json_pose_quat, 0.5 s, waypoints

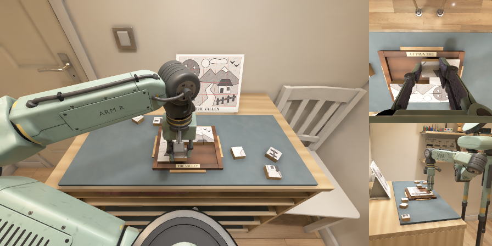R 500 13 76, 0 0 -100, 0 100 0, 39. Base. Head 0 45. Camera 237 0 468, 71 0 -70, 0 -100 0
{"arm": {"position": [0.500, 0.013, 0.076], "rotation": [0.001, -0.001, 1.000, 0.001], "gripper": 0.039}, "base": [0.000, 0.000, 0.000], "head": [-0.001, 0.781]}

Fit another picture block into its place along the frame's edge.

{"arm": {"position": [0.503, 0.013, 0.056], "rotation": [0.001, 0.000, 1.000, 0.001], "gripper": 0.030}, "head": [-0.002, 0.783]}
